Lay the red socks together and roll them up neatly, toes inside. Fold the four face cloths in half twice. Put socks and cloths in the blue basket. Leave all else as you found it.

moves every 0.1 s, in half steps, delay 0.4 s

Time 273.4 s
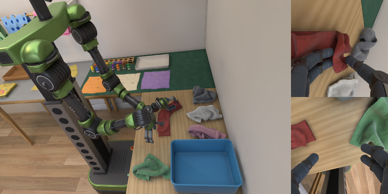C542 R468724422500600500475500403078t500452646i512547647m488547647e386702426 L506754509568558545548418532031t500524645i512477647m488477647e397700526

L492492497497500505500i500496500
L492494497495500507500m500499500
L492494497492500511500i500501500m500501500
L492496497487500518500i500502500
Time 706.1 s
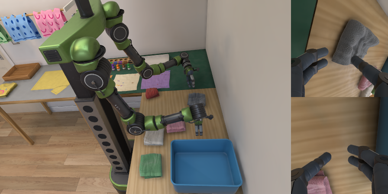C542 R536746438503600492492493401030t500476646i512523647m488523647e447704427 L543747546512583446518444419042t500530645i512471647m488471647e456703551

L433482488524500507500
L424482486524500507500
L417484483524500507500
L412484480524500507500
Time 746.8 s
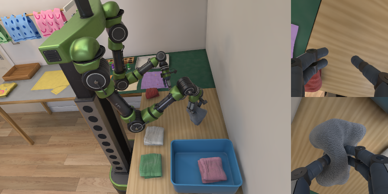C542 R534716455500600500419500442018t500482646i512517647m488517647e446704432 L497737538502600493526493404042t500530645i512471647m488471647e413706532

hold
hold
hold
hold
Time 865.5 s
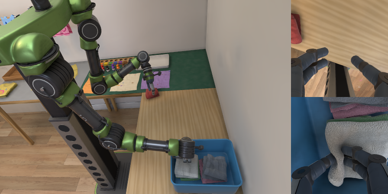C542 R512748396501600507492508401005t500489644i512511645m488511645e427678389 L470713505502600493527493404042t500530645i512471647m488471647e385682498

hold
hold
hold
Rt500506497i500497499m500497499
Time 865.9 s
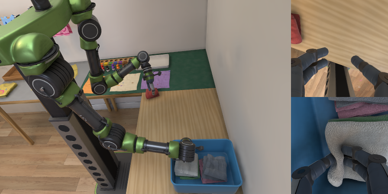C542 R512748398501599515492515401005t500489644i512511645m488511645e427677388 L470713505502600493527493404042t500530645i512471647m488471647e385682498

Rt500496500i500506501m500506501
Rt500484501i500515501m500516502
Rt500481501i500518501m500518501
Rt500483501i500517501m500517501
Rt500492500i500513500m500513500
Rt500498500i500509500m500510500
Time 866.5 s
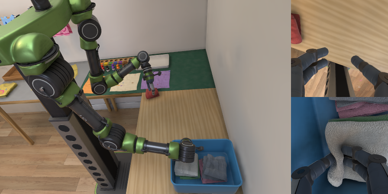C542 R512748398502599516492516402007t500488644i512512645m488512645e427677388 L470713505502600493527493404042t500530645i512471647m488471647e385682498

Ri500506500
hold
Ri500502500m500502501
Ri500500501m500500501
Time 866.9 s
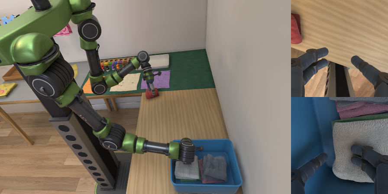C542 R513748398502599516492516402044t500469645i512530646m488530646e427677388 L470713505502600493527493404042t500530645i512471647m488471647e385682498

Ri500499501m500499501
R498498499i500498501m500498501
Ri500498500m500498500
R498498499i500498500m500498500
R497498498i500498500m500498500
R497494498497500500500i500498500m500498500
R497486498i500498500
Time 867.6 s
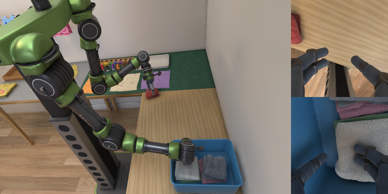C542 R513748398502599516492516402047t500469645i512533647m488533647e427677388 L470713505502600493527493404042t500530645i512471647m488471647e385682498

R500476497496500499500t500499500
R498466496494500501500
R497456493494500501500
R497452493494500501500
R497452491494500501500t500498500i500503500m500502500
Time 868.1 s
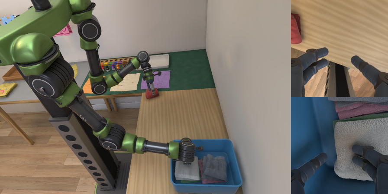C542 R512747398501599515492515401045t500469645i512531647m488531647e427677388 L470713505502600493527493404042t500530645i512471647m488471647e385682498

R499456487493502500500
R500456483492506501500t500497500i500504500m500504500
R502458477492508501500
R504456473492508501500t500496500i500504500m500504500
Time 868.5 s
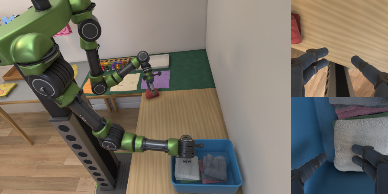C542 R512741396501599512492512401045t500468645i512530647m488531647e426678388 L470713505502600493527493404042t500530645i512471647m488471647e385682498

R506456467492506501500t500497500i500503500
R508454464492506501500t500496500i500504500m500504500
R509456460492508501500
R508462464493506500500
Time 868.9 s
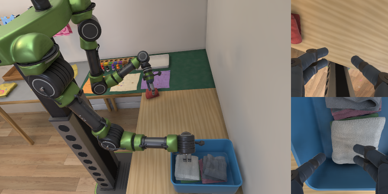C542 R513733394501600507489507401051t500465645i512534647m488533647e425678388 L470713505502600493527493404042t500530645i512471647m488471647e385682498

hold
hold
R498496499
hold
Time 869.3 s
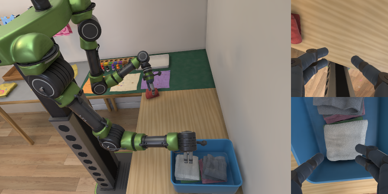C542 R514725387500600502485502401059t500462645i512537647m488537647e427677387 L470713505502600493527493404042t500530645i512471647m488471647e385682498

hold
hold
R484496491500506500500 L498502520501496498500t500503500i500496500m500497500
R468492483500512500500 L497504539502492497500t500504500i500495500m500496500
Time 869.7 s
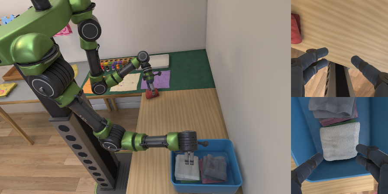C542 R515723384500600500484500401060t500461645i512538647m488538647e428677386 L470713505502600493527493404042t500530645i512471647m488471647e385682498

R456488476500516500500 L495506553501488496500t500506500i500494500m500494500
R453486477500516500500 L493508556501488496500t500504500m500496500
R453488477500516500500 L493508556503488495500t500506500i500494500m500494500
R453488477500516500500 L496510555503488495500t500504500i500496500m500496500
R454488475500516500500 L495512553503488495500t500506500i500494500m500494500
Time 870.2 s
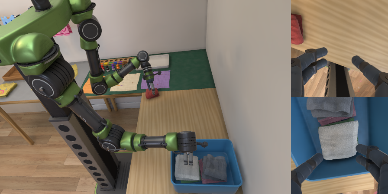C542 R513722383500600500481500402060t500461645i512538647m488538647e426678386 L470713508503600493528493404046t500532645i512469647m488469647e385682498

R453490477499516502500 L496514551502488497500t500504500i500496500m500496500
R450492477499516502500 L496514548503488495500t500506500i500494500m500494500
R450492477500516500500 L494514547503488495500t500503500i500496500m500496500
R449492479500516500500 L494516544503488495500t500506500i500493500m500493500
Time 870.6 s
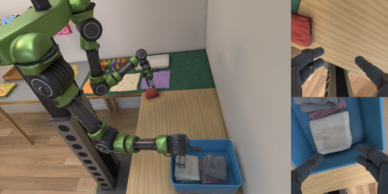C542 R505720379501600500471500404060t500461645i512538647m488538647e418680387 L469715517506600495535493407058t500538645i512463647m488463647e387682496

R450494480500516500500 L492516543502488497500t500504500i500496500m500496500
R450496480500516500500 L494516540502488497500t500507500i500493500m500493500
R448498481500518500500 L494518540502490497500t500504500i500497500m500497500
R448498481500518500500 L494518537502496497500t500506500i500494500m500494500
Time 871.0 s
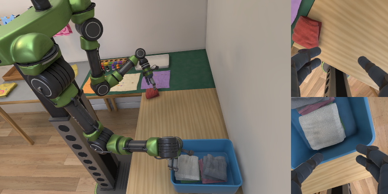C542 R497719375500600500462500408060t500461645i512538647m488538647e411682388 L469718526509599497542493409069t500544645i512458647m488458647e388682494

R448498481499520502500 L492520536502502497500i500496500
R448498481499520502500 L493520534501506498500t500505500i500495500m500495500
R447498482500520500500 L493522534501508498500i500496500m500496500
R447498482500520500500 L493524534501508498500t500504500i500496500m500496500
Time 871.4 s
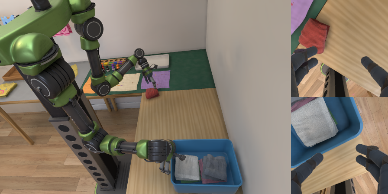C542 R488718371500600500453501412060t500461645i512538647m488538647e403683390 L468721533512599498548493412081t500550645i512451647m488451647e390682493

R445500484500520500500 L493526531500508500500t500504500i500496500m500496500
R443500484500520500500 L493528531500508500500t500504500i500496500m500496500
R443500484500520500500 L492530529501508498500t500504500i500496500m500496500
R443498484499520502500 L491532528501508498500t500504500i500496500m500496500
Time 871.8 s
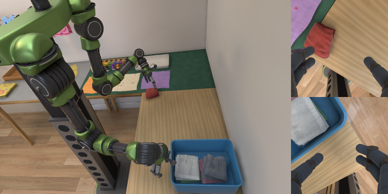C542 R479718368500600500443500418060t500461645i512538647m488538647e396684393 L467724540513599499546493411091t500555645i512446647m488446647e393683495

R443500484499520502500 L492532526501508498500t500504500i500496500m500496500
R443500484499520502500 L492532526500508500500t500503500i500496500m500496500
R443500484500520500500 L493534524500508500500t500504500i500495500m500495500
R441500486500520500500 L491536523500508500500
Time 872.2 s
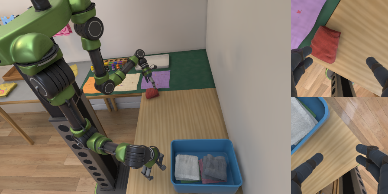C542 R469718365500600501432501427060t500461645i512538647m488538647e387683399 L466730546514599498541493409102t500560646i512441647m488441647e396683497

R443500487500520500500 L491534520503508500500
R460498491 L494524513
hold
L499502502500500500500
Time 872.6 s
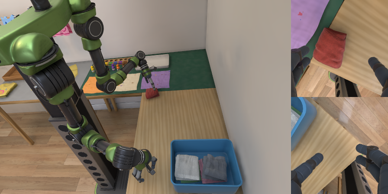C542 R460718362500600500424500435060t500461645i512538647m488538647e382682404 L465735550514599497537492407110t500564646i512437647m488437647e398683499

hold
hold
hold
hold
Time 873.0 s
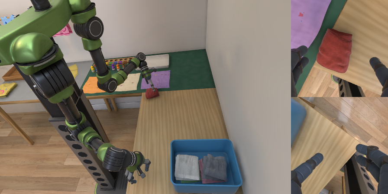C542 R453718361500600500419501441060t500461645i512538647m488538647e379681409 L464740552514599498533493406114t500566645i512435647m488435647e399684501

R498500499500502500500
hold
hold
hold
L497510500498502499500
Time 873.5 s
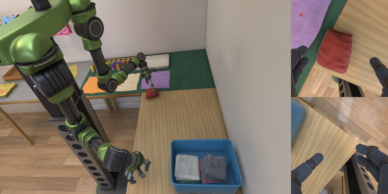C542 R453718361500600500419500441060t500461645i512538647m488538647e379681409 L464740552514599497534493406114t500566645i512435647m488435647e400684501

L496520499i500499500m500499500
L494532501498502496500t500497501i500501500m500501500
L494538501498502496500t500499500
L493542503498504496500t500498500m500501500
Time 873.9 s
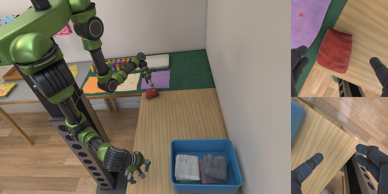C542 R453718361500600500418500442060t500461645i512538647m488538647e379681409 L464740552514599497534493406114t500566645i512435647m488435647e400684501

L493542503498504496500t500501500
L495542504498504496500t500501500
L496540502498504496500
L494538501
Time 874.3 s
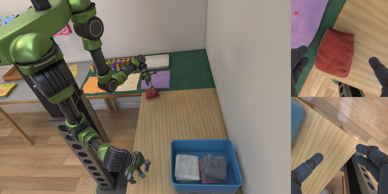C542 R453718361500600500418500442060t500461645i512538647m488538647e379681409 L463746553516599496532491406112t500564646i512435647m488435647e400684501

L494532501497502498500
L496520499
hold
L498502499
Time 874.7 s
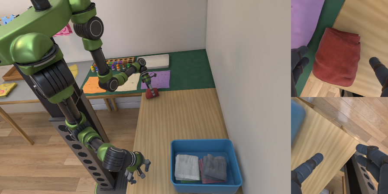C542 R453718361500600500418500442060t500461645i512538647m488538647e379681409 L463753553518598494529489405113t500565646i512436647m488435647e401684503

hold
hold
hold
hold
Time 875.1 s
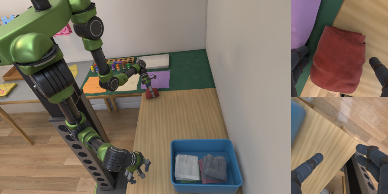C542 R453718361500600500418500442060t500461645i512538647m488538647e379681409 L462757553518598493529487405113t500565646i512436647m488435647e402684504

L500498500
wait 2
L500500500t500499500
Lt500498500i500501500m500501500
L500500500498500499500t500496500i500504500m500504500
Lt500496500
L497498500498500499500t500496500i500504500m500504500
L497498500498500499500t500496500i500504500m500504500
Lt500496500i500504500
L498500499498500499500t500496500i500504500m500504500
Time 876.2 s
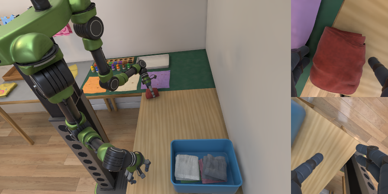C542 R453718361500600500418500442060t500461645i512538647m488538647e379681409 L463757553519598492529487405107t500562646i512438647m488438647e402684504

L498500499497500498500t500496500i500504500m500504500
Lt500496500i500504500
L499498502497500500500t500496500i500504500m500504500
L499498502497500500500t500496500i500504500m500504500
